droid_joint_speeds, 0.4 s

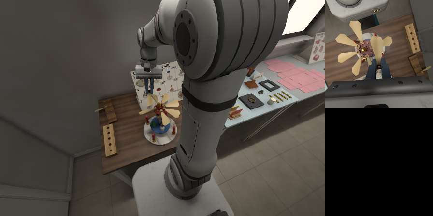R joints 0 4 113 8 76 11, 424 27 323, -22 13 -97, 26 96 7, 11. Torso joints 522. Base. Camera -6 123 728, 59 -22 -78, -36 -93 0

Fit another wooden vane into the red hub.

[0.42, -0.19, 0.41, 0.13, 0.02, 0.47, 0.94, 0.000, 0.000, 0.000, 0.000]
